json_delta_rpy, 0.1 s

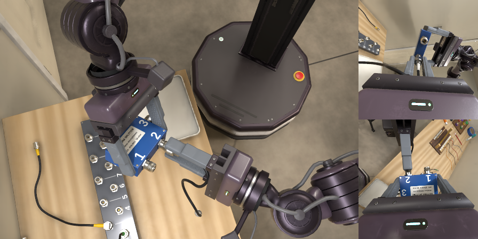R 638 -77 329, 38 49 -78, 91 -3 42, 89. L 618 -34 316, 0 -100 -9, -24 -9 97, 19. Camera 725 31 895, -26 -14 -96, -48 88 0

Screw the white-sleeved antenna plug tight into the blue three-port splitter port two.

{"right": {"grip": 0.64}, "left": {"position": {"x": -0.2, "y": 0.0, "z": 0.7}, "rotation": {"roll": 0.2, "pitch": -11.9, "yaw": -1.1}, "grip": 0.00}}
